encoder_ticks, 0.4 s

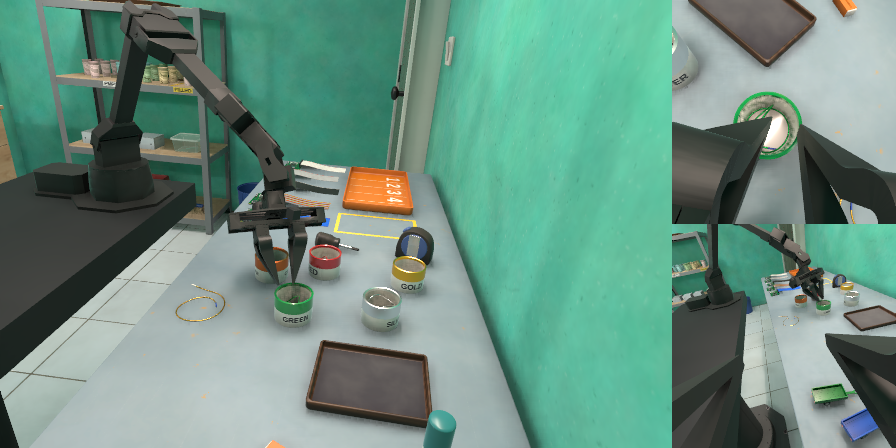R joints -2 -15 143 81 74 49, 307 -283 221, 14 95 -29, 99 -12 9, 66. L joints 29 30 92 39 33 116, 513 140 68, 26 -54 -80, -90 -44 0, 22. Camera 624 -410 407, -6 91 -40, 99 10 7
2031,1881,3672,2965,2892,2606,66,2376,2391,3091,2494,2426,3369,22

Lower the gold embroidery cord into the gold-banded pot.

2031,1881,3672,2965,2892,2606,66,2406,2286,3332,2800,2313,3056,22
